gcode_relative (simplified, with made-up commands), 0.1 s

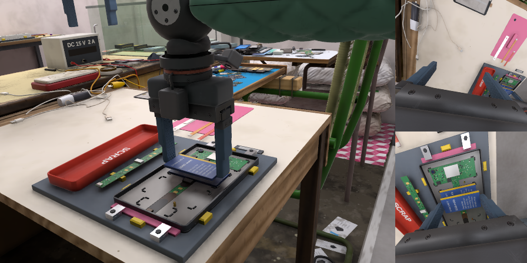R 593 51 44, -1 0 -100, -11 -99 0, 85. L 778 399 235, 0 0 -100, 0 -100 0, 110. Camera 239 -161 253, 80 46 -37, 48 -88 -6

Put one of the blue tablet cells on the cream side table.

T1 G91 G1 X21.8 Y-4.3 Z-0.3 A0.0 B0.0 C0.0 S79.0
T2 G91 G1 X-0.4 Y-0.1 Z0.3
